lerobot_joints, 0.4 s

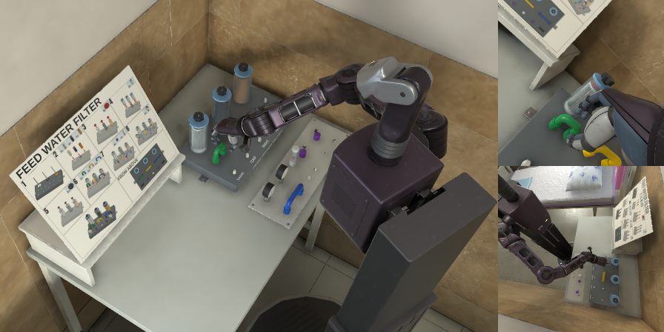R joints 68 19 -106 84 23 -45 77, 543 31 103, 10 4 -99, 91 40 10, 35, tips 13 15 105, 20 63 106, 5 62 105, -8 34 56, -18 33 50. Torso joints 782. Base. Camera -347 673 1475, 46 -39 -80, -57 -82 7
{"j1.pos": 68.0, "j2.pos": 19.5, "j3.pos": -106.5, "j4.pos": 84.1, "j5.pos": 22.8, "j6.pos": -44.6, "j7.pos": 77.2, "grip.pos": 43, "thumb_x.pos": 13.0, "thumb_y.pos": 15.5, "thumb_z.pos": 104.6, "index_x.pos": 19.9, "index_y.pos": 62.9, "index_z.pos": 105.8, "middle_x.pos": 5.1, "middle_y.pos": 62.5, "middle_z.pos": 105.2, "ring_x.pos": -8.4, "ring_y.pos": 34.1, "ring_z.pos": 55.5, "little_x.pos": -18.0, "little_y.pos": 33.0, "little_z.pos": 50.0, "t1.pos": 782.2, "forward.pos": 0.0, "left.pos": 0.0, "turn_left.pos": 0.0}

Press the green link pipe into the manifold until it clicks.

{"j1.pos": 70.3, "j2.pos": 18.1, "j3.pos": -109.4, "j4.pos": 82.2, "j5.pos": 33.0, "j6.pos": -43.5, "j7.pos": 72.1, "grip.pos": 43, "thumb_x.pos": 13.1, "thumb_y.pos": 15.5, "thumb_z.pos": 104.6, "index_x.pos": 20.4, "index_y.pos": 63.3, "index_z.pos": 105.7, "middle_x.pos": 5.8, "middle_y.pos": 62.9, "middle_z.pos": 105.2, "ring_x.pos": -8.4, "ring_y.pos": 34.1, "ring_z.pos": 55.6, "little_x.pos": -17.7, "little_y.pos": 32.9, "little_z.pos": 50.5, "t1.pos": 782.2, "forward.pos": 0.0, "left.pos": -0.1, "turn_left.pos": 0.0}
